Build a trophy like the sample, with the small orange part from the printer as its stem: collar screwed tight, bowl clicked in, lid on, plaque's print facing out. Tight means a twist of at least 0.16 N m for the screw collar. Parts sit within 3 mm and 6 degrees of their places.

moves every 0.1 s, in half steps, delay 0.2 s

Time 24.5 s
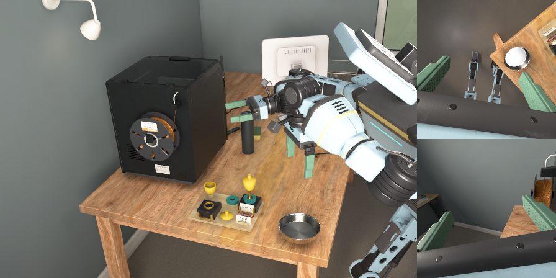C528 R510659607401509488488500599110e587664690 L554661513501600500477500597110e598639462

B494463493
B494463493
B494462493
B494462492
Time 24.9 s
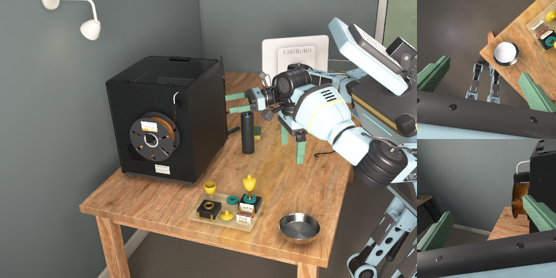C528 R510659628401508490490500599110e589664707 L552660534501600500479500598110e594639479

B494461492
B494462492
B494462493
B494463493
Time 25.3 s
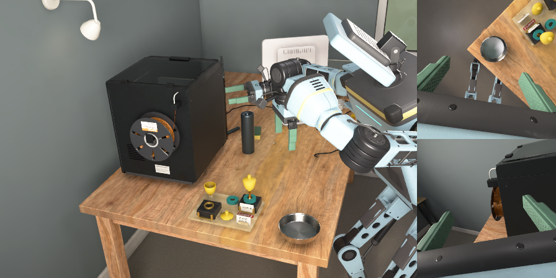C528 R510659649401508492492500600110e591664726 L550660554501600500482500598110e591639498

B494464493
B494465493
B495467493
B495469494
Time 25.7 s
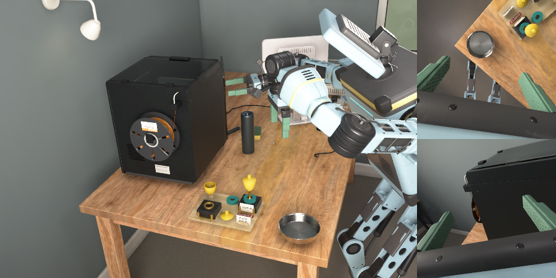C528 R511659670401508495495500600110e594664745 L549660573501600500484500599110e589639517

B495470494
B496472495
B496475495
B496477496
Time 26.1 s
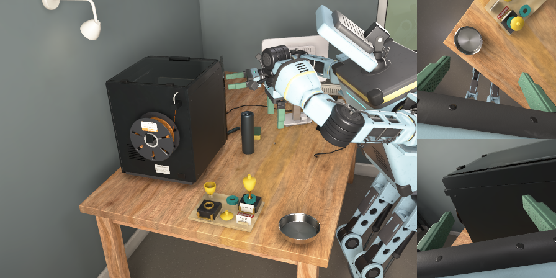C528 R512659687400508496496500600110e596664760 L548661590501600500486500599110e587639533

B497480496
B498483496
B498486497
B498488498
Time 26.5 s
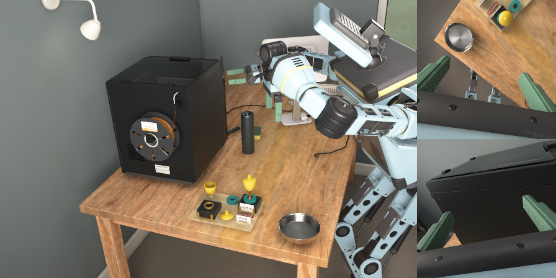C528 R513659700400508498498500600110e598664772 L548660602501600500487501599110e586639544

B499491499
B499495499
hold
hold
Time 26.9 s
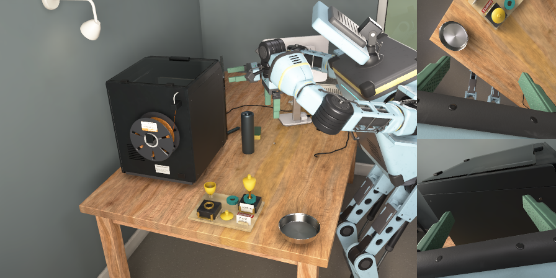C528 R514659706400508499499500600110e599664778 L548660608501600500488501599110e585639550

R506494509492502494460
R511488528484504485460
R519480552472506474460
R526476569461510466471
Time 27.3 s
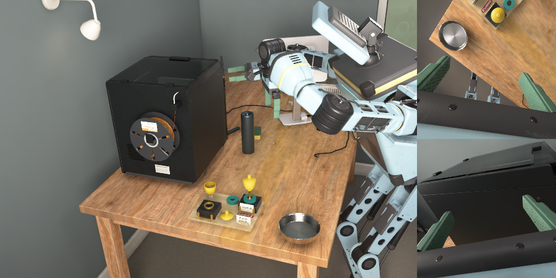C528 R514658707401510499499502600103e600664779 L548661608501600500488500599110e585639550

R525476581455516459500
R521482586451522456500
R516492586451528456500
R509504589453532455500
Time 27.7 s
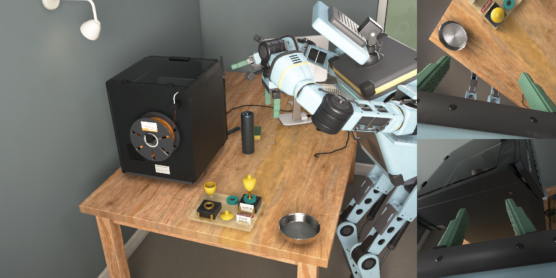C528 R519654721406534501511528595060e610659784 L548660608501600500488500599110e585639550

R499514589456536455500
R490522587459542455500
R482532584465546457500
R475540584468548459500e463490483
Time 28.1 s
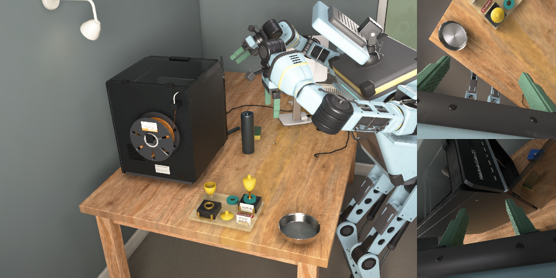C528 R521654741423564504545551573060e614656785 L548660608501600500488500599110e585639550

R469546582473550460500
R464550578477550463500
R460556570484548468500
R461554563489544472500
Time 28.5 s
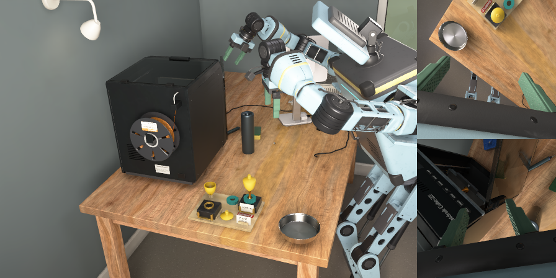C528 R516662760449586508582545536060e606655782 L548660608501600500488500599110e585638550

R472540544494532478500
R482524527497520488500
R492512514501510496500
R496504505
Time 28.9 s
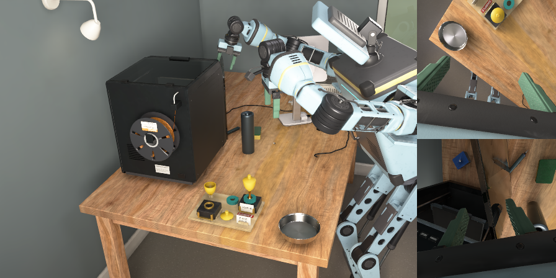C528 R509672773472596510596527504060e594654774 L548661608501600500488500599110e585639550

hold
hold
R498508496500498500500
R499520492
